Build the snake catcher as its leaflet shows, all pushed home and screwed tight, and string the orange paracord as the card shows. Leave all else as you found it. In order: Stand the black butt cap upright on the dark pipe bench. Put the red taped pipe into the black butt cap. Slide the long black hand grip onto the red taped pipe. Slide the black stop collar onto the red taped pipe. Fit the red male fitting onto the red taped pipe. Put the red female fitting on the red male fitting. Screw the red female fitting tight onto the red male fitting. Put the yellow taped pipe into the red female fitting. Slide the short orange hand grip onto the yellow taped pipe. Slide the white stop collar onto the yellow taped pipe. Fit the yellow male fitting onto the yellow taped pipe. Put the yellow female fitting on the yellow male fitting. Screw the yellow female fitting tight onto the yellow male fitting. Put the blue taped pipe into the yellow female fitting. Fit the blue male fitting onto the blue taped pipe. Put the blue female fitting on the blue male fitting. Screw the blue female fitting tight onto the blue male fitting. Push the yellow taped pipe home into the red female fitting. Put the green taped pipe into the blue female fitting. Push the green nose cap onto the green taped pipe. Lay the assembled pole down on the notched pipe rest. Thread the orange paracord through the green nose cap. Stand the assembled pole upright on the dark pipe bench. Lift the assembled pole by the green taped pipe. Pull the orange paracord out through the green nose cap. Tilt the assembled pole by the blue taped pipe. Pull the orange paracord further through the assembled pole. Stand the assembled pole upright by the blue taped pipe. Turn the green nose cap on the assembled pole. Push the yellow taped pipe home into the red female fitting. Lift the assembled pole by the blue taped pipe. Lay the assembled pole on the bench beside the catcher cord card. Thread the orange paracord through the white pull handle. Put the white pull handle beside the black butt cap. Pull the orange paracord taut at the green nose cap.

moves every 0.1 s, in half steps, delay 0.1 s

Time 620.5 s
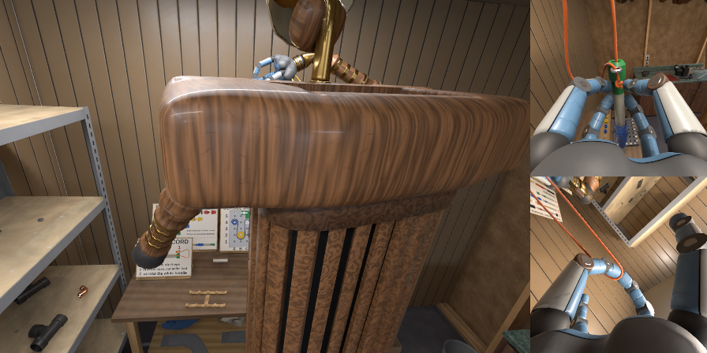C523 R490516521412547490453412495000t500493663i615500677m500507663r385500677e643533516 L495612518600497505502433426025t500523677i522496677m503478677r477503677e414641414

R500548496e505534502
R500548496e507534501
R500548496e504530500
R500550496e506532499
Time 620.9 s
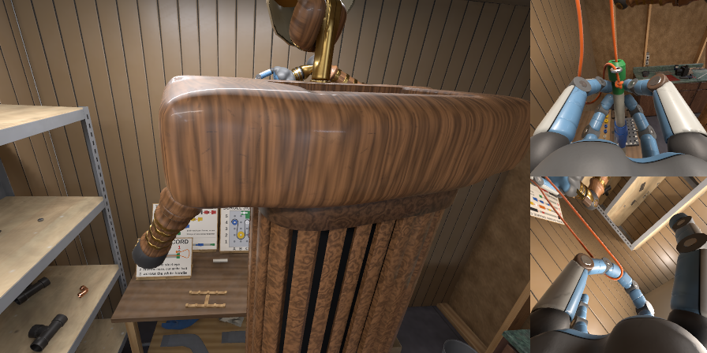C523 R490527521412547490453412495000t500493663i615500677m500507663r385500677e645539515 L495612518600497505502433426025t500523677i522496677m503478677r477503677e414642414

R500550496e504534500
R500548496e506534499
R500548496e504528498
R500550496
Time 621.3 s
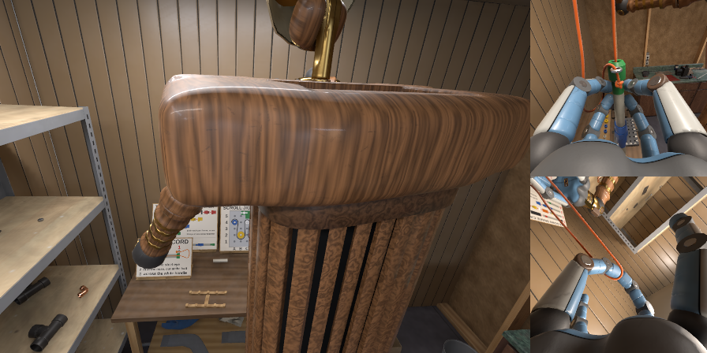C523 R491537521412547490453412495000t500493663i615500677m500507663r385500677e647545514 L495612518600497505502433426025t500523677i522496677m503478677r477503677e414641414

R500548496
R500548496
R500550496e503528497
R500548496e506526495
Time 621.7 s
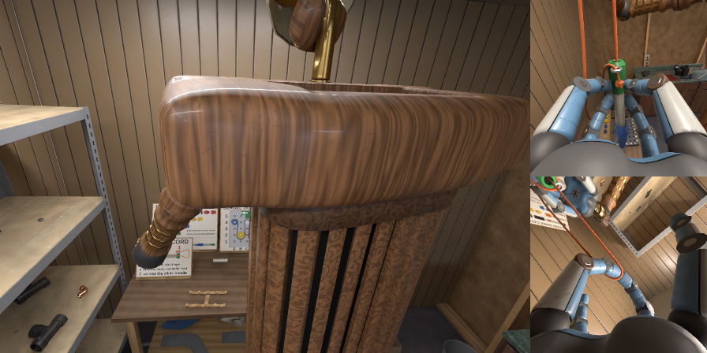C523 R491549521412547490453412495000t500493663i615500677m500507663r385500677e648552513 L495612518600497505502433426025t500523677i522496677m503478677r477503677e414641414

R500548496
R500548496
R500548496
R500550496e502528495
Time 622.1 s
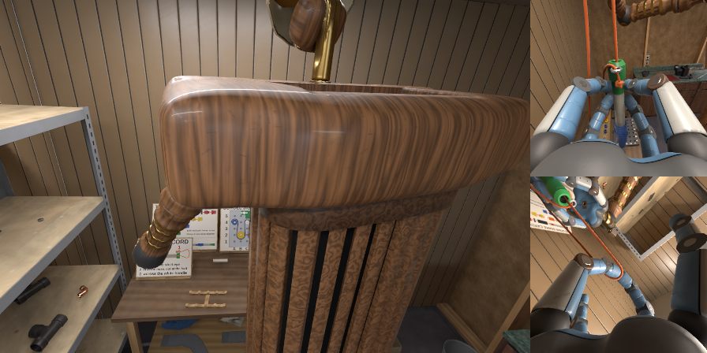C523 R491560521412547490453412495000t500493663i615500677m500507663r385500677e650559512 L495612518600497505502433426025t500523677i522496677m503478677r477503677e414642414

R498550496e502526495
R500548496e504528494
R500548496
R501548497
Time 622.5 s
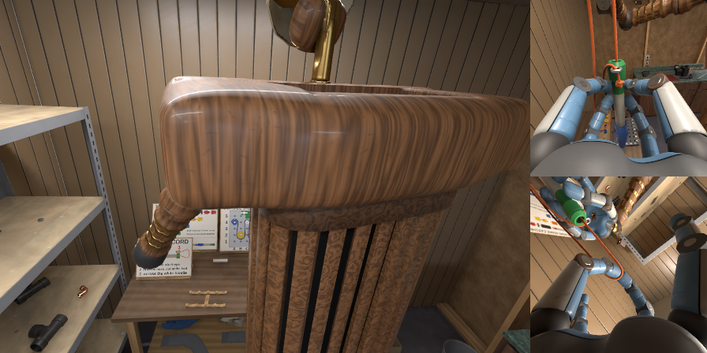C523 R491573521412547490453412495000t500493663i615500677m500507663r385500677e652568509 L495612518600497505502433426025t500523677i522496677m503478677r477503677e414642414

R501548497
R500548496e497530493
R498542496e498522495
R500534496e500518496
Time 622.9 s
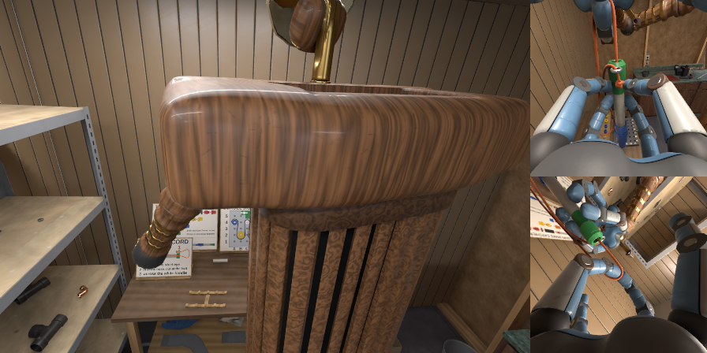C523 R491582521412547490454412495000t500493663i615500677m500507663r385500677e652574507 L495612519600497505502433426025t500523677i522496677m503478677r477503677e414642414

R500526496
R500516496
R498508496
hold
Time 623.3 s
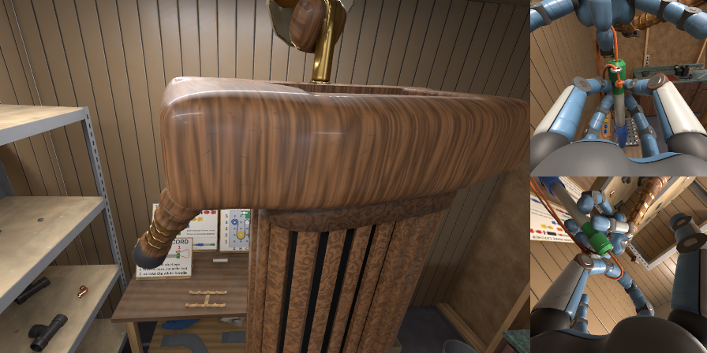C523 R492588521412547490453412495000t500493663i615500677m500507663r385500677e653578506 L495612518600497505502433426025t500523677i522496677m503478677r477503677e414642414

R498498496
hold
hold
hold
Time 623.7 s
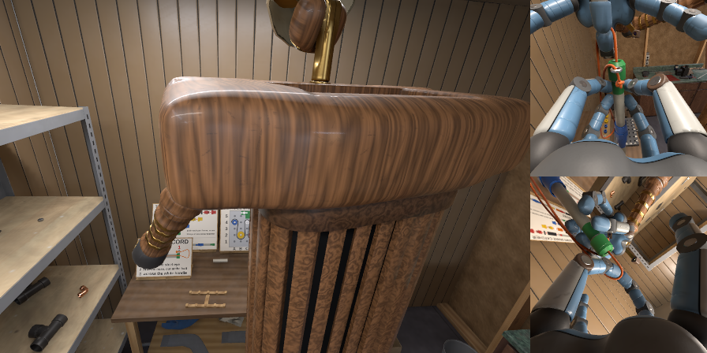C523 R492588522412547490453412495000t500493663i615500677m500507663r385500677e652577506 L495612518600497505502433426025t500523677i522496677m503478677r477503677e414642414

hold
R500498496
hold
hold
R498498496
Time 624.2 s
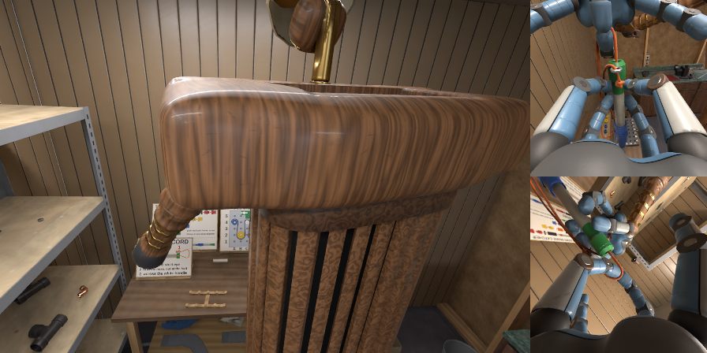C523 R492587521412547490453412495000t500493663i615500677m500507663r385500677e653577506 L495612518600497505502433426025t500523677i522496677m503478677r477503677e414642414

hold
hold
R510502498493504503500
R522508499483508506500
R535514500471512509500
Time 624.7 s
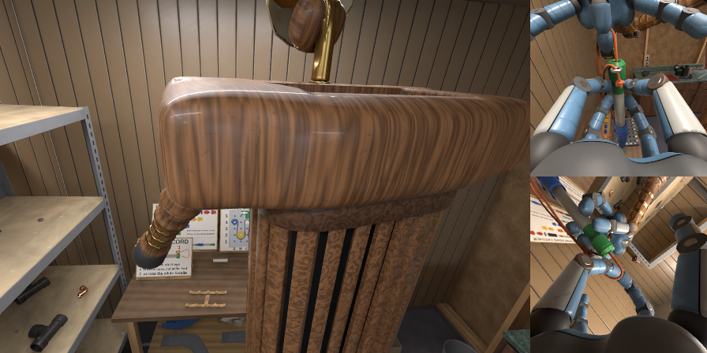C523 R493588522411545490454411500000t500493663i615500677m500507663r385500677e653579504 L495612519600497505501433426025t500523677i522496677m503478677r477503677e414642414

R545518502461516511500e531560442
R549526502453518512500e529568432
R544534500449518514500e523576428
R536540497443516514500e513578431
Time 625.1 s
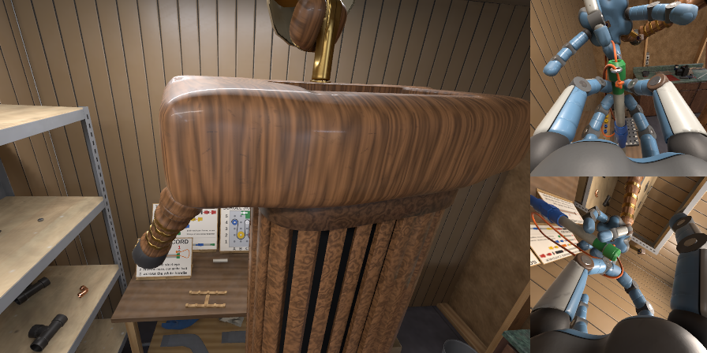C523 R503593523407534489465413533000t500493663i615500677m500507663r385500677e661591491 L496612518600497505502433426025t500523677i522496677m503478677r477503677e414641414

R529546496438514514500
R522550495438514512500
R517554494438512512500
R512562492438510512500e487560442
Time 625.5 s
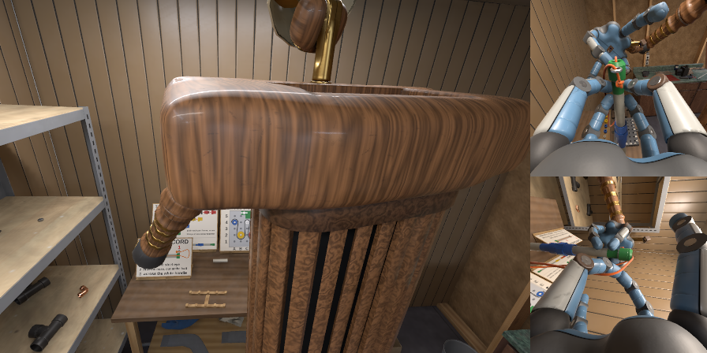C523 R509603523402517489480435574000t500493663i615500677m500507663r385500677e663609474 L495612519600497505502433426025t500523677i522496677m503478677r477503677e414642414

R507572490439508510500
R501580493445504509500
R498584495453500508500
R496586500469498505500e468540482
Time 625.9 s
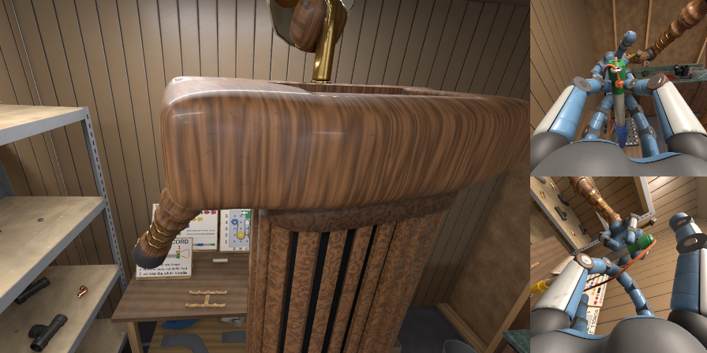C523 R511619522401502489489473596000t500493663i615500677m500507663r385500677e659623460 L495612518600497505502433426025t500523677i522496677m503478677r477503677e414642415

R494584507487496501500
R501578513499494498500
R511566515506494495500
R537518519521494493500
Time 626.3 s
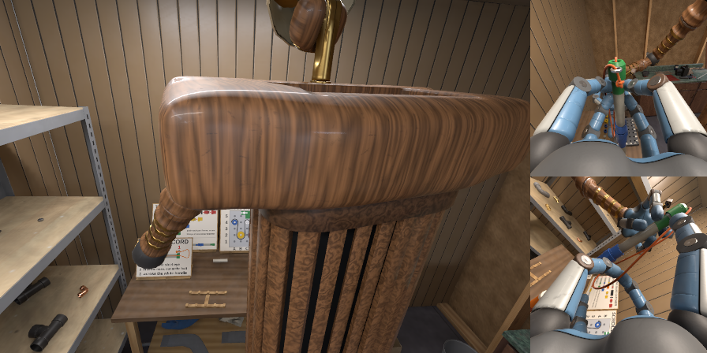C523 R511637524401499486486481597000t500493663i615500677m500507663r385500677e651632456 L495612519600497505502433426025t500523677i522496677m503478677r477503677e414642415

R566466525535492491500e535454530
R576434528543492488500
R570420526543492489500
R561412523542492490500e538442531
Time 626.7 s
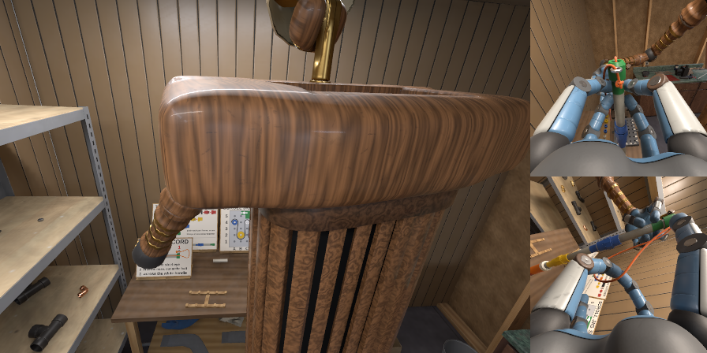C523 R525630530402511482479458588000t500493663i615500677m500507663r385500677e657624460 L495612518600497505502433426025t500523677i522496677m503478677r477503677e414642414

R550408519540492491500e537438534
R537402514541492493500e532436536
R525396511541490493500e524436540
R514392507541490493500e518434545
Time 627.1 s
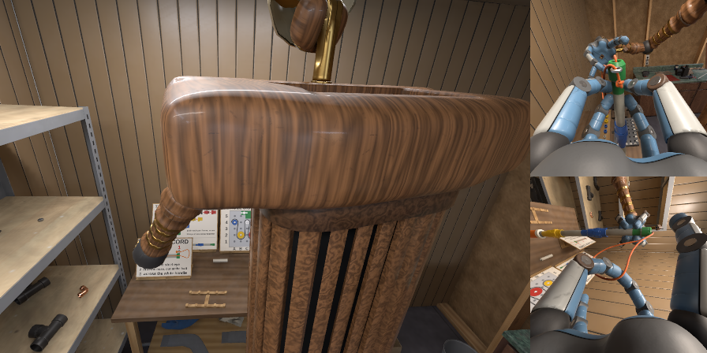C523 R536607535405526481468432566000t500493663i615500677m500507663r385500677e668607468 L495612519600497505502433426025t500523677i522496677m503478677r477503677e414641414

R505390502541490493500e515432548
R492390497539490494500e510428552
R482392493537490494500e501426556
R469394490537488494500e494426560
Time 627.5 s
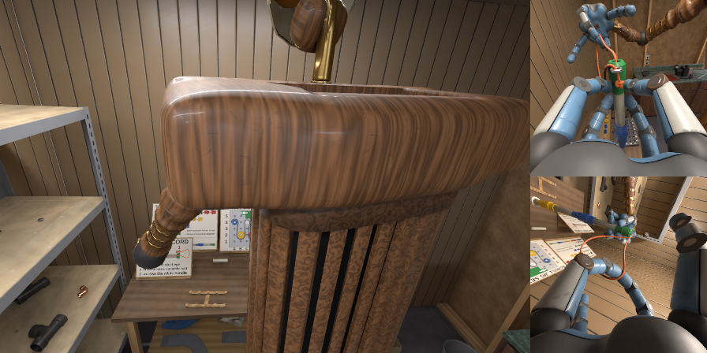C523 R536586536409537483460419543000t500493663i615500677m500507663r385500677e671594476 L496612518600497505502433426025t500523677i522496677m503478677r477503677e414642414

R459398486537488494500e487426560
R448404482535490495500e479428562
R439410477532490499500e474430560
R431418472529490500500e466434561
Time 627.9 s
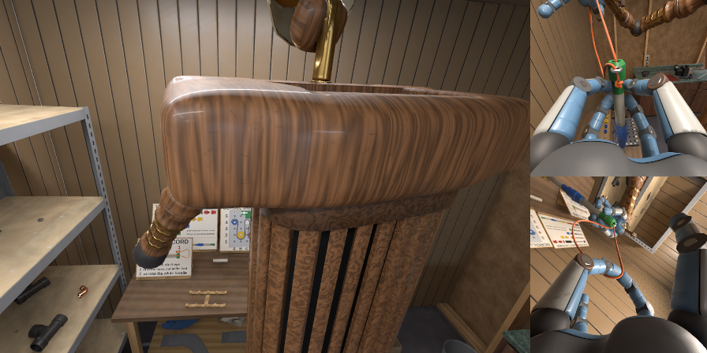C523 R527565534412546487452414516000t500493663i615500677m500507663r385500677e669576488 L495612519600497505501433426025t500523677i522496677m503478677r477503677e414642414

R426426472525492502500e459440560
R417436467519494504500e455448557
R412446465515496504500e450444555
R409458464508498503500e445442553
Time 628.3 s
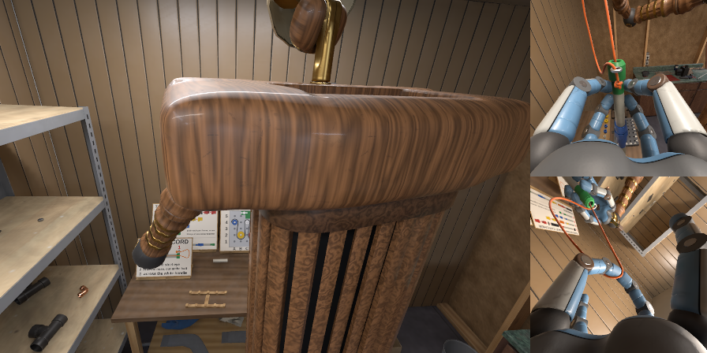C523 R510549528413548490452412498000t500493663i615500677m500507663r385500677e662561501 L495612518600497505501433426025t500523677i522496677m503478677r477503677e414642415

R412470465503500503500e447448548
R428482471e455462537
R450488476e468476525
R475492487
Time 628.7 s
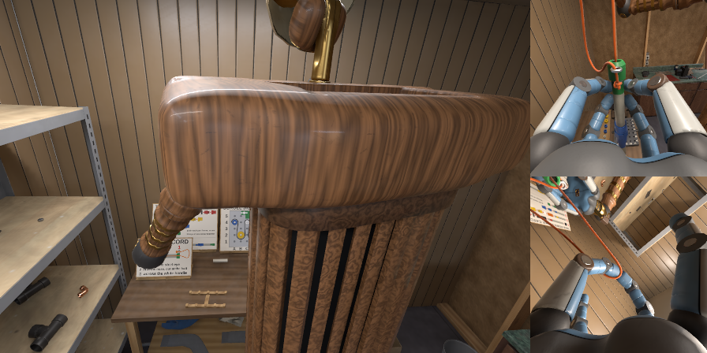C523 R492543522413548490453412495000t500493663i615500677m500507663r385500677e651548511 L495612518600497505501433426025t500523677i522496677m503478677r477503676e414642414

hold
R503498497
R503500497
hold
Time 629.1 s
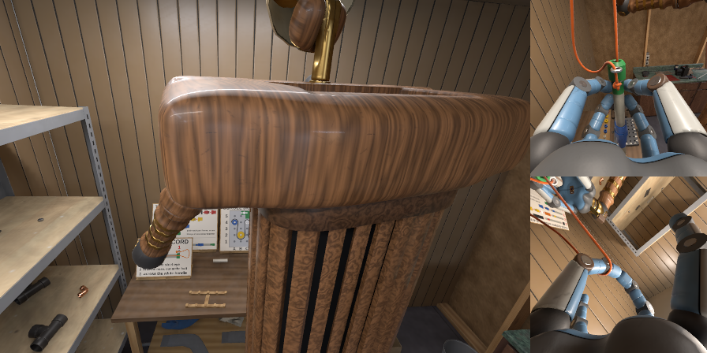C523 R491543521412547490453412495000t500493663i615500677m500507663r385500677e649546513 L495612518600497505502433426025t500523677i522496677m503479677r477503676e414642414

hold
hold
R497500497
hold
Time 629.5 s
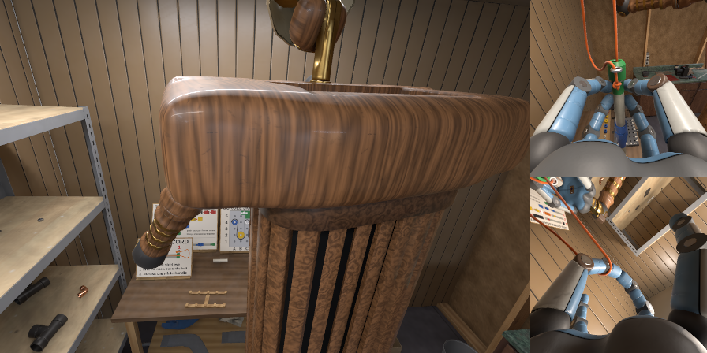C523 R491543521412547490453412495000t500493663i615500677m500507663r385500677e649546513 L495612518600497505502433426025t500523677i522496677m503479677r477503676e414642414

hold
hold
hold
hold
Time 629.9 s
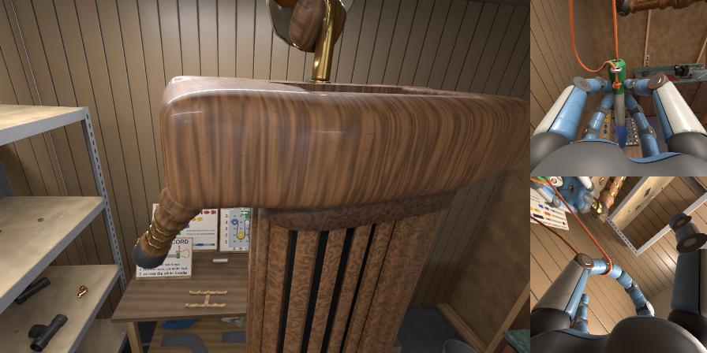C523 R490543522412547490453412495000t500493663i615500677m500507663r385500677e649546513 L495612518600497505502433426025t500523677i522496677m503479677r477503676e414642414

hold
hold
hold
hold
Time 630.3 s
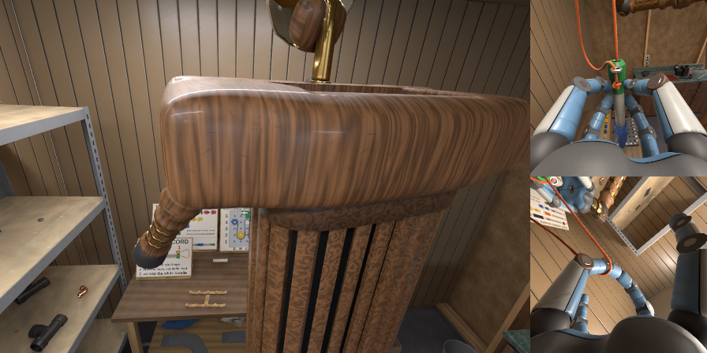C523 R490543522412547491453412495000t500493663i615500677m500507663r385500677e649546513 L495612518600497505502433426025t500523677i522496677m503479677r477503676e414642414

hold
hold
R498498495 L500492496
R493498494 L500484496
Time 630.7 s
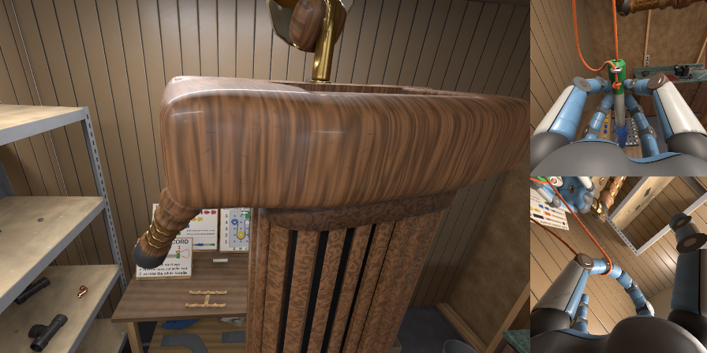C523 R490543522412547491453412495000t500493663i615500677m500507663r385500677e649546513 L495612518600497505502433426025t500523677i522496677m503478677r477503676e414642414

R489498494 L498474496
R487500495 L498468495
R486500493 L498462495
R486498493 L498454496
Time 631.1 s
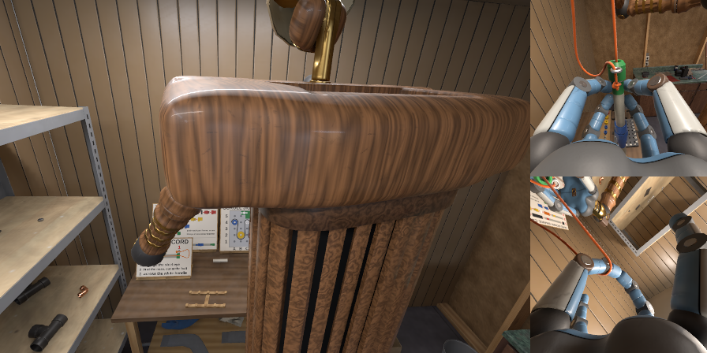C523 R488543522412547490453412495000t500493663i615500677m500507663r385500677e647545514 L495606518600497505502433426025t500523677i522496677m503478677r477503676e413640415

R484498494 L500450496
R487498495 L500452496e480480518
R491498495 L498452496499500498500e480478518
R494498496 L498452495e482480519
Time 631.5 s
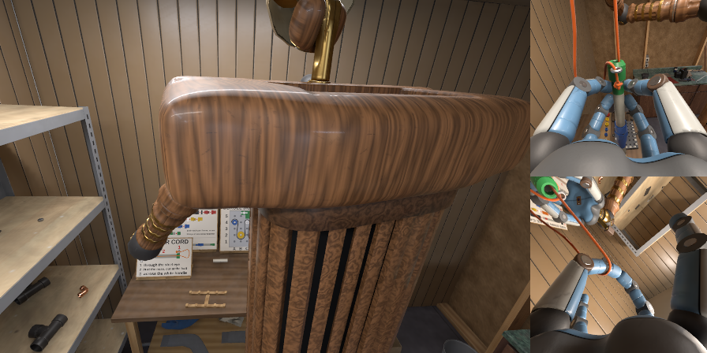C523 R485543521412547490453412495000t500493663i615500677m500507663r385500677e645544515 L495596519600497505502433426025t500523677i522496677m503478677r477503676e409637418

L500452496e484480518
L500452496
L500450496
L500452496
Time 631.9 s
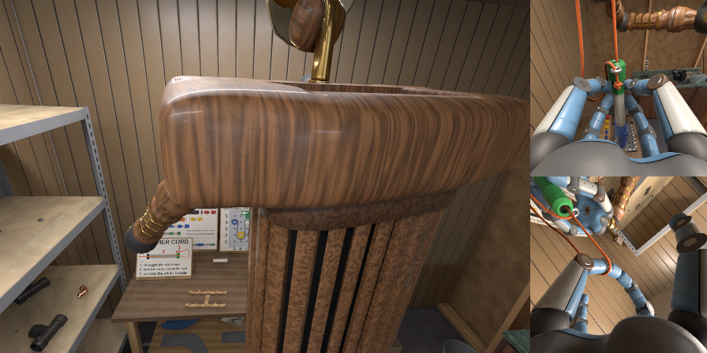C523 R485543521412547490453412495000t500493663i615500677m500507663r385500677e644544516 L495586518600497505501432426025t500523677i522496677m503478677r477503676e405633422

L500452496
L500454496
L498460496
L498466496
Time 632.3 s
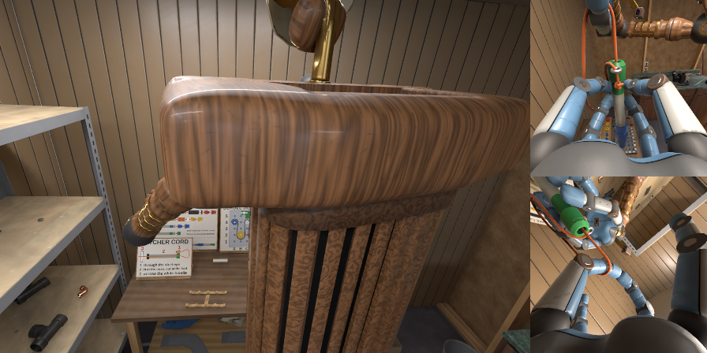C523 R485543521412547491453412495000t500493663i615500677m500507663r385500677e644544516 L495576518600497505502432426025t500523677i522496677m503478677r477503676e402628425

L500474496e488484512
L500480496
hold
hold
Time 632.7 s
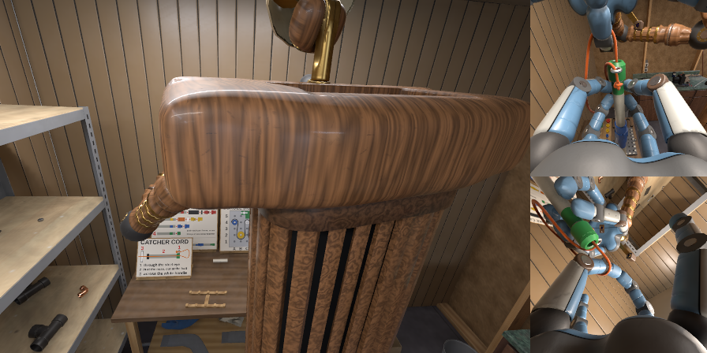C523 R485543521412547490453412495000t500493663i615500677m500507663r385500677e644544516 L495571519600497505501432426025t500523677i522496677m503478677r477503676e400625427

hold
hold
hold
R499498494
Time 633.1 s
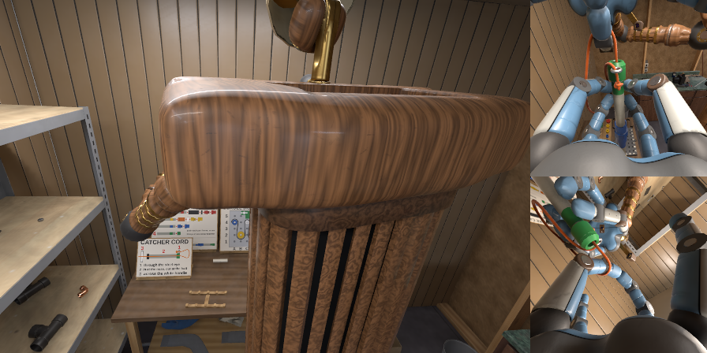C523 R485543521412547490453412495000t500493663i615500677m500507663r385500677e644544516 L495571519600497505501432426025t500523677i522496677m503478677r477503676e400625427

hold
hold
R500498496
hold
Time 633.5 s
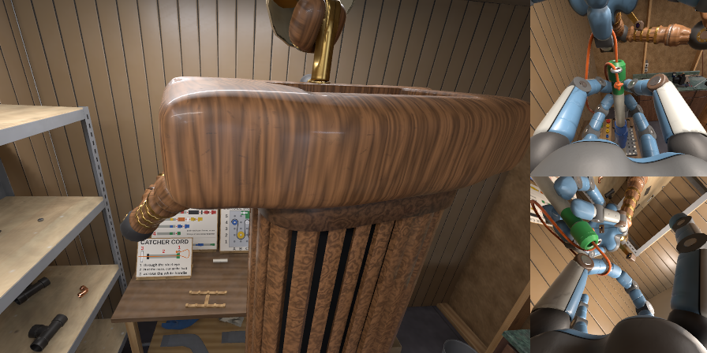C523 R485543521412547491453412495000t500493663i615500677m500507663r385500677e644544516 L495571519600497505501432426025t500523677i522496677m503478677r477503676e400625427

L500496496
hold
hold
hold
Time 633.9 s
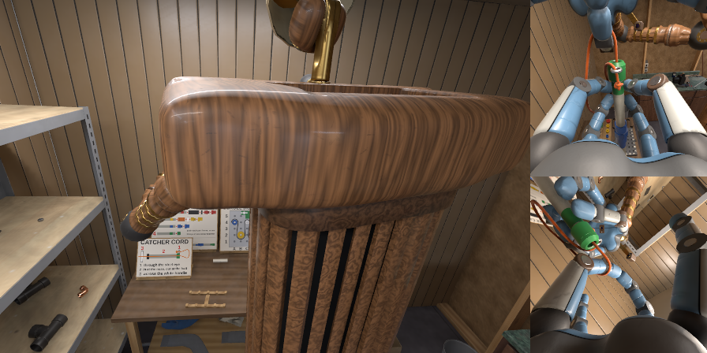C523 R485543521412547491453412495000t500493663i615500677m500507663r385500677e645544516 L495571519600497505501432426025t500523677i522496677m503478677r477503676e400625428

hold
hold
hold
hold
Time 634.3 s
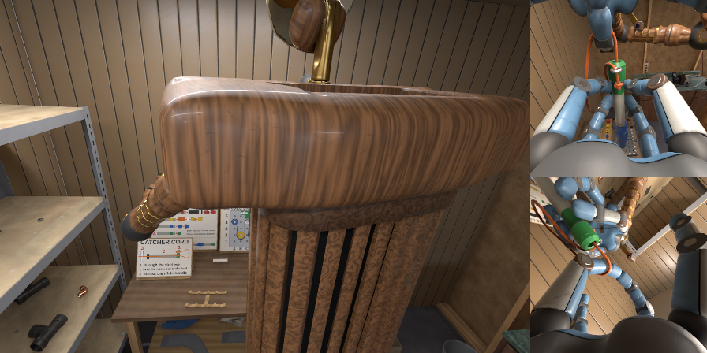C523 R485543521412547490453412495000t500493663i615500677m500507663r385500677e645544516 L495571518600497505501432426025t500523677i522496677m503478677r477503676e400625428

hold
hold
hold
hold
